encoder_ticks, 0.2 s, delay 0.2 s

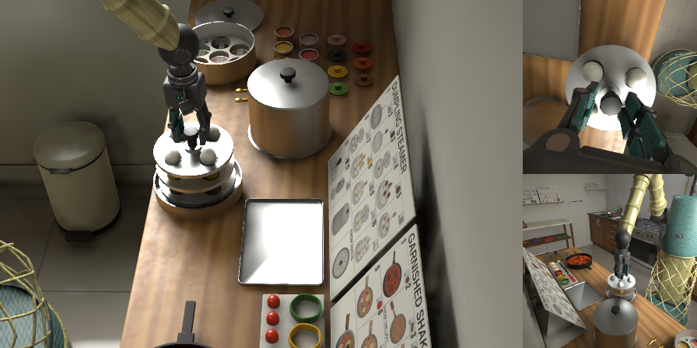R joints 139 -2 1 105 1 -33 116, 738 -190 184, 0 0 -100, -91 41 0, 46. Torso joints 743. Camera 621 -1546 1348, 14 70 -70, 97 -24 -5
3624,2021,2065,3242,2064,1669,3367,46,743

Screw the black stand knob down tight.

3613,2122,2152,3241,1836,1649,3002,46,743
